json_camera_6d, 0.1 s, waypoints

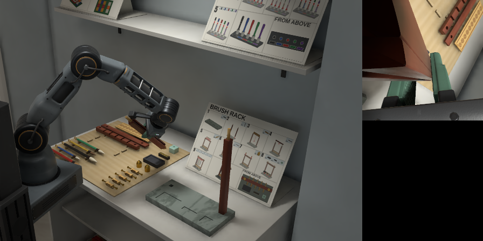R -136 47 1691, -47 43 77, -12 -89 43, 22. Base. Camera 986, 2 -90 -43
{"arm": {"position": [-0.136, 0.047, 1.691], "rotation": [-0.873, -0.115, -0.473, -0.118, -0.893, 0.434], "gripper": 0.022}, "base": [0.000, 0.000, 0.000]}

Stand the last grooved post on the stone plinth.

{"arm": {"position": [-0.093, 0.042, 1.639], "rotation": [-0.822, -0.510, -0.255, 0.282, -0.752, 0.596], "gripper": 0.000}, "base": [0.000, 0.000, 0.000]}
